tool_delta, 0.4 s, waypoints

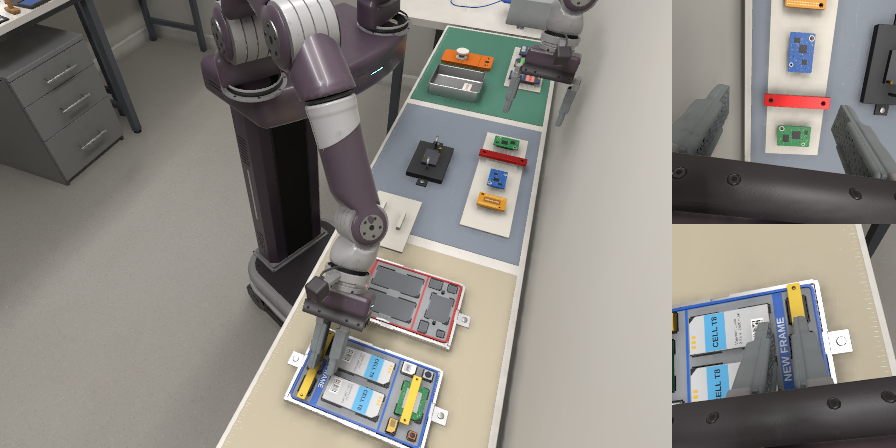R -20 656 310, -25 74 -62, -93 0 37, 19. L 406 537 799, -11 97 -23, -88 2 48, 94. Camera 1550, 0 74 67, 100 0 0

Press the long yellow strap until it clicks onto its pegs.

R496500503500500500500 L500500500
